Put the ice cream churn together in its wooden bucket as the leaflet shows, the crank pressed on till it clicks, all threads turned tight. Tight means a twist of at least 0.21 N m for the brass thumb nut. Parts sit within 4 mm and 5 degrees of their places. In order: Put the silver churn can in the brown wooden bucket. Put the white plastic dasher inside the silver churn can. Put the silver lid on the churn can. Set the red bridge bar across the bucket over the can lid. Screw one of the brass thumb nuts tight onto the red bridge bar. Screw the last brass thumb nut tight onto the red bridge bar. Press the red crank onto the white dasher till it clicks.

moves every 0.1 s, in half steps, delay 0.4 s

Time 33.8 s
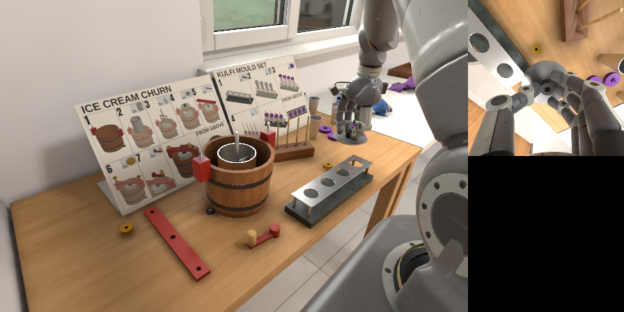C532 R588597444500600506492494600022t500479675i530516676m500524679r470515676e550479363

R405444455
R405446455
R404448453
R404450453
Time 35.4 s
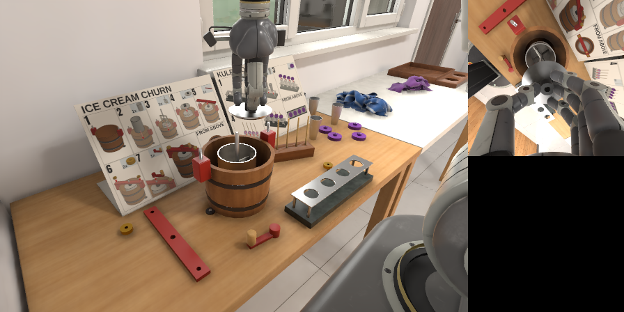C532 R506559404500600506492494600022t500479675i530516676m500524679r470514676e529448314

R500514500
hold
hold
R500500500t500507498i500499500m500487496
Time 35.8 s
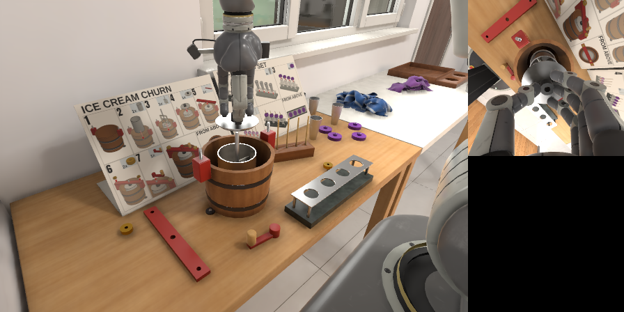C532 R500566401500600506492494600022t500479675i530516676m500524679r470514676e525449314

hold
hold
hold
R502514499504500499500
R503530497506500500500
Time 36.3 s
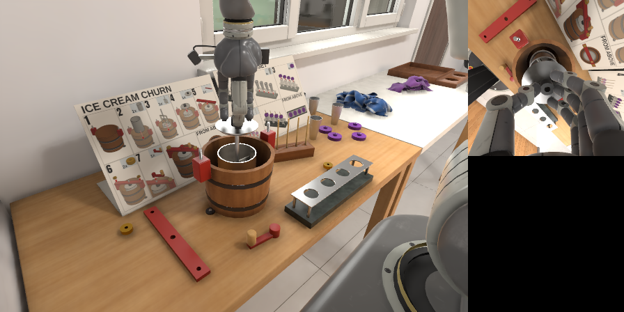C532 R500568401499600506492494600022t500478675i530516676m500524679r470514676e525449315

R501544498504500499500
R500550500
R498554499
R501550498
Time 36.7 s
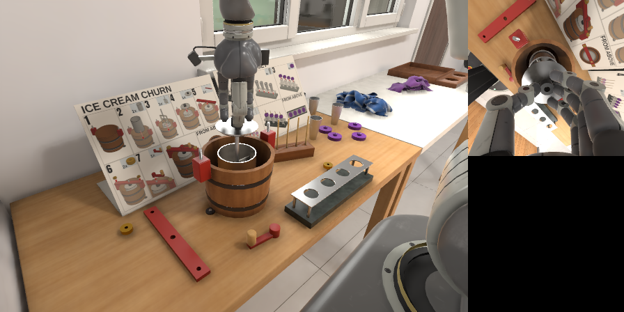C532 R500569401499600507492493599022t500478675i530515676m500523679r470514676e524449315

R501540498
R500530500
R500516500
hold
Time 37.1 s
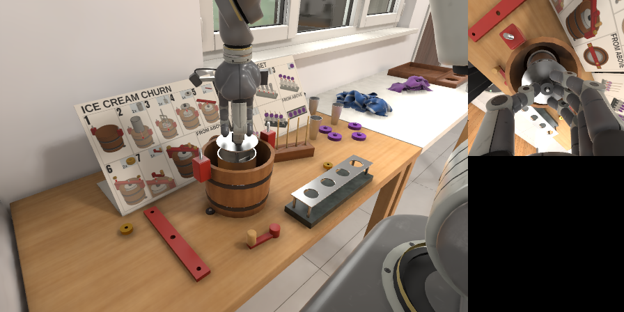C532 R500580401500600509492491599022t500478675i530515676m500523679r470514676e521452318

hold
hold
Rt500504499m500493498
Rt500501500m500499500
